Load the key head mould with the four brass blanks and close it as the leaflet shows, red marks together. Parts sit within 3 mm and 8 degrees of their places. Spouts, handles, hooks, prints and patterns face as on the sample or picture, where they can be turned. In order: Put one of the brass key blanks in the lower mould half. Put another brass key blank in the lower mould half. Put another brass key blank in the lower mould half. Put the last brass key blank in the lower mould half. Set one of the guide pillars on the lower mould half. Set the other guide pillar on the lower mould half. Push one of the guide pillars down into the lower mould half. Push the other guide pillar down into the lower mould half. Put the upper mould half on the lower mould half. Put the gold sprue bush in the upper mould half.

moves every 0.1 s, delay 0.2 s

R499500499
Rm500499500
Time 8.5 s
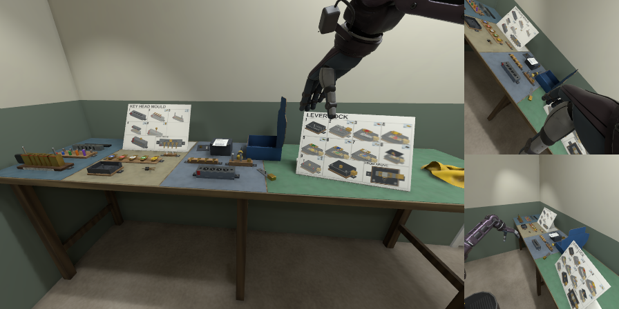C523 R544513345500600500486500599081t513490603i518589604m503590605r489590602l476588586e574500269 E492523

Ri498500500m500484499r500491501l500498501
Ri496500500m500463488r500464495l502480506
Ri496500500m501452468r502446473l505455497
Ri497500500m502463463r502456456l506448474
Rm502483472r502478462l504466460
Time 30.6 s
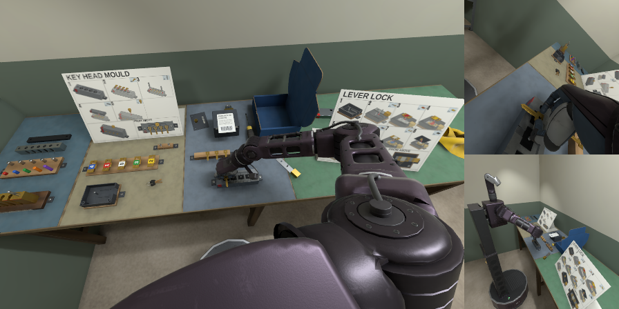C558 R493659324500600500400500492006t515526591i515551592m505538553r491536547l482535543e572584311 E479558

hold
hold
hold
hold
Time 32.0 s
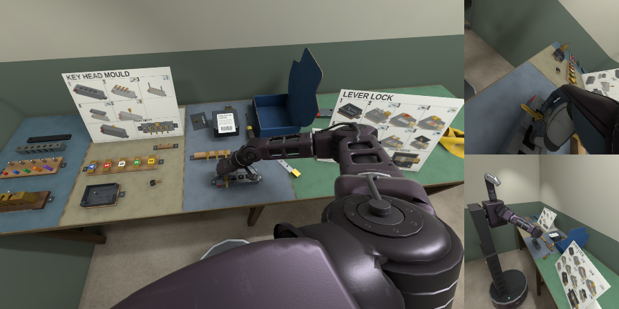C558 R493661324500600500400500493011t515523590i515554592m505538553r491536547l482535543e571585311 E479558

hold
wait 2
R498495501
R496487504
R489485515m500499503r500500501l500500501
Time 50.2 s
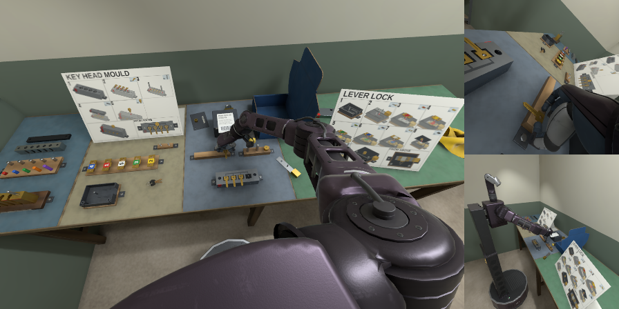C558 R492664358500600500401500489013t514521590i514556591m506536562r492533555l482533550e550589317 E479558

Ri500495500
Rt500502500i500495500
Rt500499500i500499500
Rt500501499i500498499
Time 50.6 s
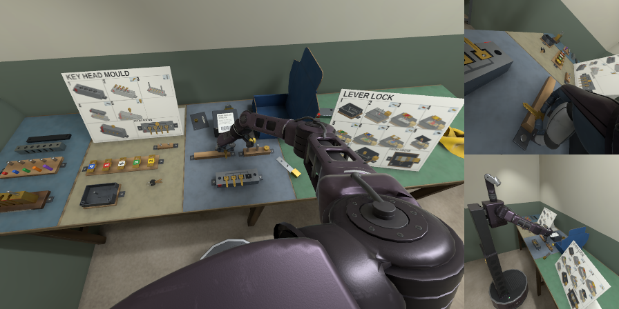C558 R492664358500600500401500489006t514526591i515552591m506536562r492533555l482533550e550589317 E479558

Rt501504497i501496497m500500498r500501498l500500498
Rt501503498i501497498m500500497r500500497l501500498
Rt501505498i501495498
Rt500506498i501494498m500500497r500500498l501500498
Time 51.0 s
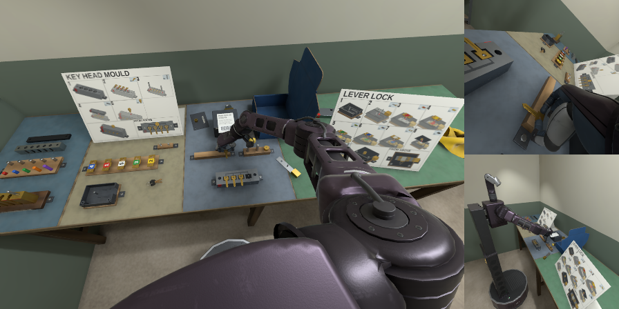C558 R492664358500600500401500489006t515525590i515551591m506536561r492534554l482533549e550589317 E479558

Rt500507498i501493498m500500497r500500498
Rt500508497i501493497r500500498l500500498
Ri501492497m500500497r500500498l500500498
R500497499
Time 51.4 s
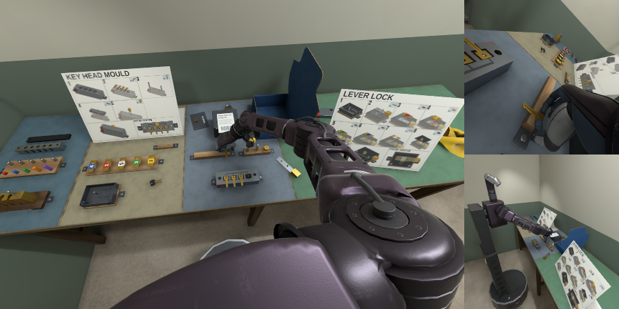C558 R492664358500600500401500489006t515525590i515551591m506537557r492534551l482533547e550589317 E479558

R500492499m500500498r500501498l500501498
R504486494
R510481485t501509496m500501498r500501498l500501498
R518481474
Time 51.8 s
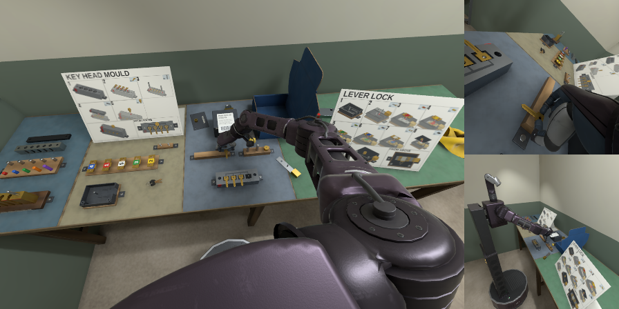C558 R492662358500600500401500489006t514525591i515550592m506537555r492534549l482534545e551589317 E479558

R525486464e545484489
R529493459e545486485
R529500457r500501499l500501499e541488482
R529503457e537491481
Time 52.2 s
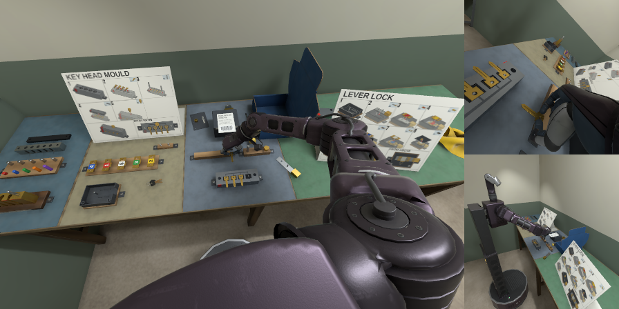C558 R499657348500600501401500489006t514525591i515551592m506538553r492534548l482534543e565584315 E479558

R528503459500499500500e534490480
R525503464e528491482
R519502472
R512501482
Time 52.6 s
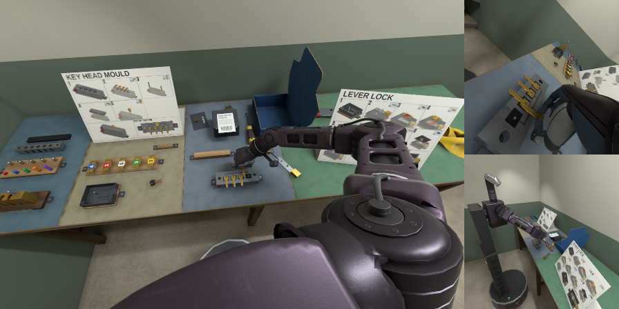C558 R511657332500600501401500489006t514525591i515551592m506538553r492535547l482535542e580579308 E479558

hold
hold
R499500500499500500500
hold
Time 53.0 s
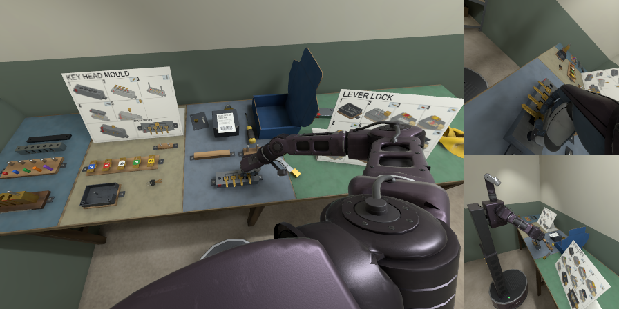C558 R515658326500600501401500489006t514525591i515551592m506538553r492535547l482535542e585577304 E479558

R499500499
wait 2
R499502499500501500500
R498504499500502500500
R499506499
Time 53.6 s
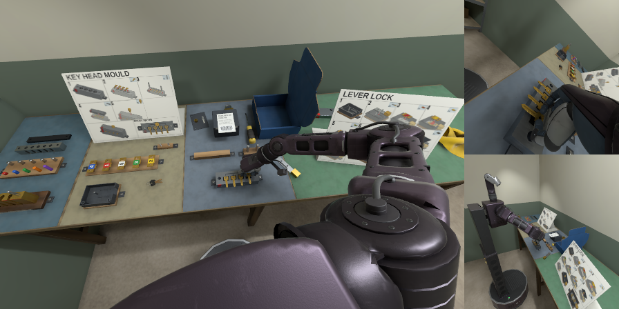C558 R515658326500600500401500489006t514525591i515551592m506538553r492535547l482535542e585577304 E479558

R499506499
hold
hold
hold
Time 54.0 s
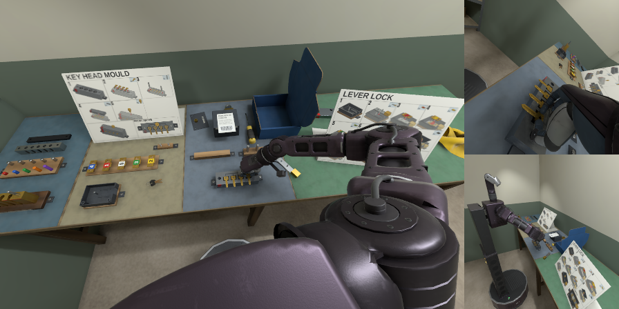C558 R515660326500600500400500491006t514525591i515551592m506538553r492535547l482535542e585579304 E479558

Rt502508497i502492495r499501500
hold
hold
Rt500504498i500496498
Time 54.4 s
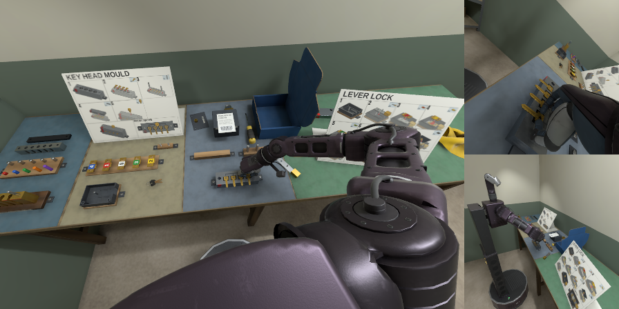C558 R515660326500600500400500490006t515525591i515550592m506538553r492535547l482535542e584579304 E479558

R499500500t499500500i499500501r501499500
Rt499498500i499503501
Rt499496500i499505501
R499500499t499495499i499506500
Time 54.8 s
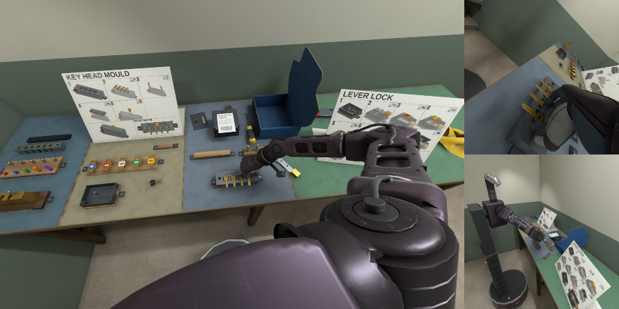C558 R515661326500600500400500490007t515525591i515550592m506538553r491536547l481535542e584579304 E479558

Rt500498500
Ri500504500
hold
hold
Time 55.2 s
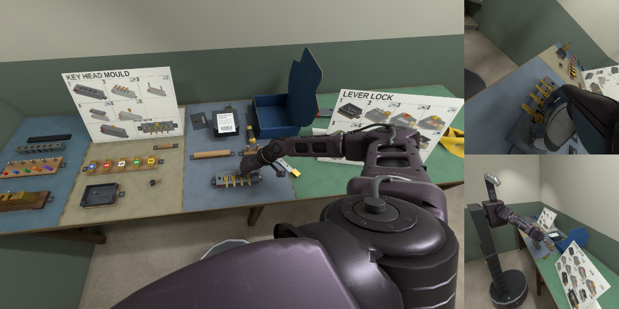C558 R515661326500600500400500490013t514521590i514555592m506538553r492535547l482535542e584579304 E479558

hold
R499495500501501500500
R499487501501503500500
R500481504500506500500m500499503r500499501l500499502
R500482508500511500500m500500505r500499505l501498504
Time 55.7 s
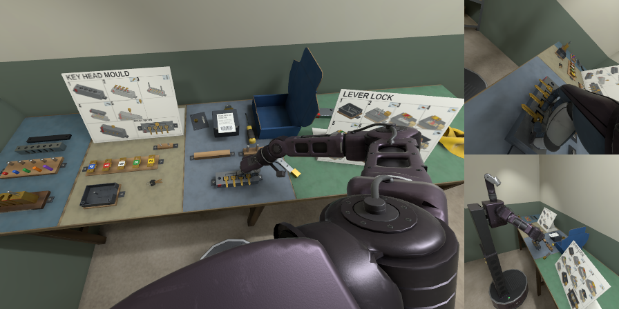C558 R515660326500600500400500491014t515521591i515557592m506538553r492535547l482535542e585579304 E479558

R501485512500515500500m500500505l500499503
R500487513500518500500m500500505l501498503
R501488513500518500500m500500504r499501503l500499504
R500489513500517500500m500499504r499500503
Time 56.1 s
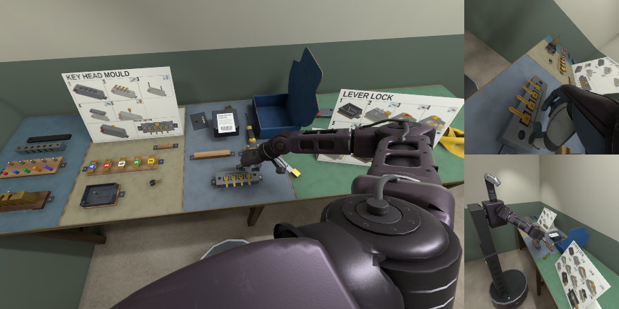C558 R515653330500600500400500506014t515521591i515557592m506537558r492534551l482534546e587575303 E479558

R500491511500514500500
R500493508500511500500r500500502
R500496504500507500500r500500501
Rl501500501
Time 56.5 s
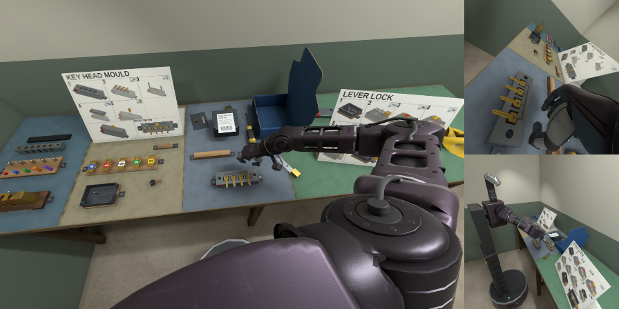C558 R515649335500600500404500527013t515521591i515557592m506536562r491534554l482532549e589573303 E479558

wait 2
Ri499501502
Rt500495506i499507508m499501509
Rt500484513i501519513m498512529
Rt499473512i504527510m499537540
